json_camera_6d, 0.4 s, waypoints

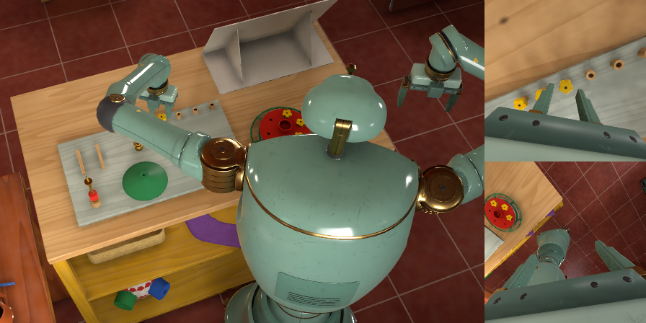R 458 -146 1562, -2 54 84, 99 11 -5, 110. L -255 -154 1939, -3 53 84, 96 24 -12, 43. Camera 2393, 2 -54 -84
{"right": {"position": [0.458, -0.146, 1.562], "rotation": [0.125, -0.833, 0.540, 0.992, 0.113, -0.054], "gripper": 0.110}, "left": {"position": [-0.255, -0.154, 1.939], "rotation": [0.265, -0.811, 0.522, 0.964, 0.238, -0.121], "gripper": 0.043}}

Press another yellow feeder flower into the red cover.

{"right": {"position": [0.458, -0.146, 1.562], "rotation": [0.126, -0.832, 0.540, 0.992, 0.114, -0.055], "gripper": 0.110}, "left": {"position": [-0.254, -0.146, 1.951], "rotation": [0.257, -0.817, 0.516, 0.966, 0.232, -0.113], "gripper": 0.043}}
